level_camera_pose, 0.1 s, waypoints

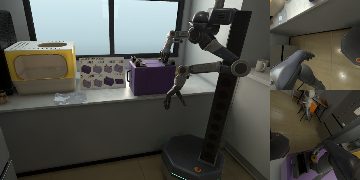R 280 426 1558, 0 100 1, -49 1 -87, 28, tips 15 25 124, 23 68 125, 6 69 125, -10 41 63, -22 39 57. L 284 579 1050, 25 86 -44, 80 -44 -41, 96, tips 15 12 123, 21 -106 124, 4 -106 125, -13 -107 122, -28 -104 102. Base. Camera 1392, 1 41 91, 100 -3 0
R570606640500600501451501413028t500500500i500500500m500500500r500500500l500500500 L571645513525586456580456459096t500500500i500500500m500500500r500500500l500500500 B500500500

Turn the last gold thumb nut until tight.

R570607639500600501472501404028i500499500m499499500r500500501l500500501
